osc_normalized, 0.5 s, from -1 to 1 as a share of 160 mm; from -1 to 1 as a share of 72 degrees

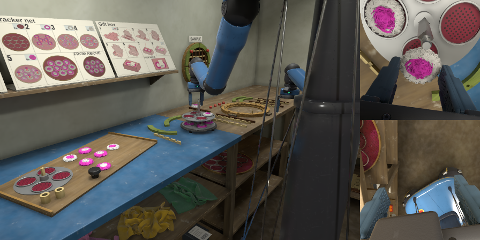R 572 -187 857, 0 0 -100, -42 -91 0, 94. L 633 322 891, 7 1 -100, -13 99 0, 55. Base. Camera -788 405 1233, 95 1 -30, 0 -100 -1

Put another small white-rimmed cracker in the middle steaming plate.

[0.000, 0.000, 0.000, 0.000, 0.000, 0.000, -1.00, 0.010, -0.002, -0.098, 0.001, 0.001, 0.008, -0.11, 0.000, 0.000, 0.000]
